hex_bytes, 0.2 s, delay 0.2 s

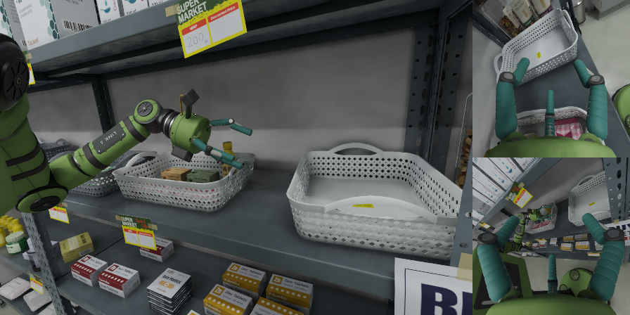R 64 -95 86, 7 22 97, 99 9 -9, 102. L -3 112 467, 86 36 -37, -40 0 -92, 78. Camera 251, -2 25 97, 100 8 0

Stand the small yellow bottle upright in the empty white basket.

8008008008008008000017F97C279991C7136CF3C4
